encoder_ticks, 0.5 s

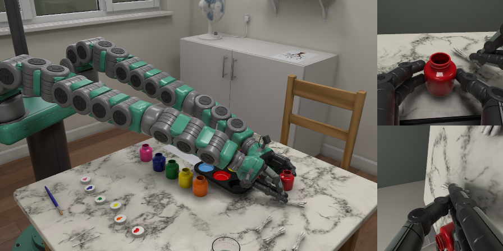R joints -13 34 6 -1 26 7 154, 1097 -99 791, 87 17 -46, -45 -9 -89, 0, tips 0 17 141, 12 21 158, -12 20 158. L joints -10 35 2 0 76 6 6, 1080 -6 771, 86 -39 -33, -42 -90 -5, 40, tips 0 29 146, 12 -29 146, -12 -28 146. Camera 1228 -961 1389, -41 80 -43, 89 46 0
1900,2434,2115,2035,2343,2132,3795,0,0,17,141,12,21,158,-12,20,158,1936,2442,2067,2053,2913,2114,2121,40,0,29,146,12,-29,146,-12,-28,146

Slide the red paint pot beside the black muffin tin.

1936,2447,2090,2018,2283,2140,3856,0,0,34,126,12,15,157,-12,15,157,1936,2442,2067,2053,2913,2114,2122,25,0,21,144,12,-22,145,-12,-23,145
